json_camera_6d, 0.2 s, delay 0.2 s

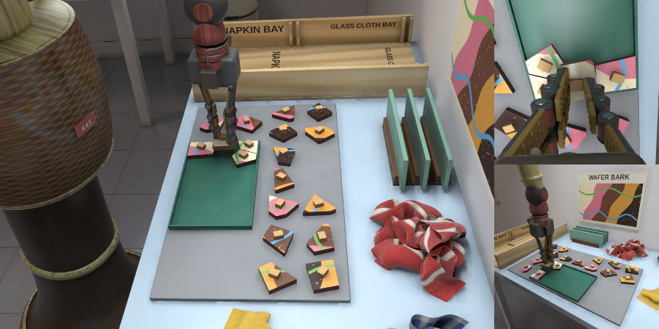R -50 -73 1175, 9 78 63, -98 -5 20, 17. Camera 768, -9 -77 -64
{"arm": {"position": [-0.050, -0.073, 1.175], "rotation": [-0.191, 0.629, -0.753, -0.978, -0.055, 0.202], "gripper": 0.017}}

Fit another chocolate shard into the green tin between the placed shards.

{"arm": {"position": [-0.048, -0.064, 1.195], "rotation": [-0.290, 0.630, -0.721, -0.953, -0.123, 0.276], "gripper": 0.015}}
